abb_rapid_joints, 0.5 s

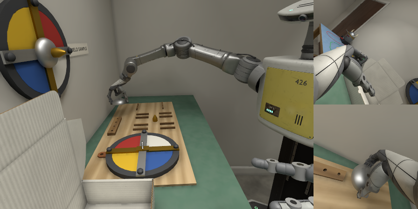R joints 96 83 -119 61 -71 42 -156, 690 -620 105, -5 3 -100, 87 -49 -6, 83, tips 9 -6 134, 26 93 135, 7 94 135, -11 47 60. L joints 5 29 26 144 -152 59 -81, 538 295 250, 81 -59 2, -58 -81 -9, 104, tips 9 10 133, 25 -112 135, 6 -113 135, -11 -113 131. Torso joints 652. Base. Camera 747 447 452, -26 -90 -34, -96 29 -4
T_ROB_R: MoveAbsJ [96.5,82.6,-119.4,61.2,-71.3,42.2,-156.2], vmax, fine, tool0;
T_ROB_R: g_MoveTo 82.9;
T_ROB_R: Set_thumb [9.4,-5.6,133.6];
T_ROB_R: Set_index [25.9,93.2,135.4];
T_ROB_R: Set_middle [7.2,93.9,135.3];
T_ROB_R: Set_ring [-10.6,46.9,60.3];
T_ROB_L: MoveAbsJ [4.8,28.7,26.0,144.2,-151.7,58.9,-80.8], vmax, fine, tool0;
T_ROB_L: g_MoveTo 103.7;
T_ROB_L: Set_thumb [8.8,9.9,133.1];
T_ROB_L: Set_index [24.9,-112.5,134.8];
T_ROB_L: Set_middle [6.5,-112.5,135.3];
T_ROB_L: Set_ring [-11.4,-113.2,131.3];
Set_torso [651.7];
Set_base [0.0,0.0,0.0];

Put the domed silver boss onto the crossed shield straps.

T_ROB_R: MoveAbsJ [107.3,78.8,-122.1,79.3,-91.9,52.5,-118.0], vmax, fine, tool0;
T_ROB_R: g_MoveTo 68.0;
T_ROB_R: Set_thumb [7.4,5.4,135.1];
T_ROB_R: Set_index [25.2,86.8,135.4];
T_ROB_R: Set_middle [6.9,88.9,134.5];
T_ROB_R: Set_ring [-10.6,46.2,60.6];
T_ROB_L: MoveAbsJ [4.7,28.8,26.0,144.2,-151.6,58.8,-80.9], vmax, fine, tool0;
